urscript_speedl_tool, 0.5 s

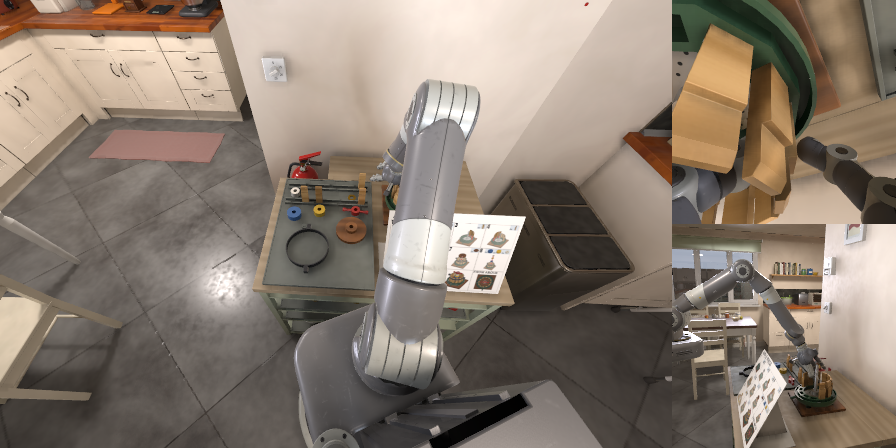R 259 797 782, 20 88 43, -84 -8 54, 20, tips 0 -23 175, 30 103 173, 0 20 177, -30 103 173. Base. Camera 908, 0 81 58, 100 0 0

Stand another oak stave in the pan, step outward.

speedl(in_tool([-0.057, 0.045, -0.122, 0.10, 0.10, 0.23]), a=5)
rq_move(217)
set_thumb([0.000, -0.002, 0.000])
set_index([0.000, 0.024, -0.018])
set_middle([0.000, 0.000, 0.000])
set_ring([0.000, 0.022, -0.018])
set_base([0.000, 0.000, 0.000])
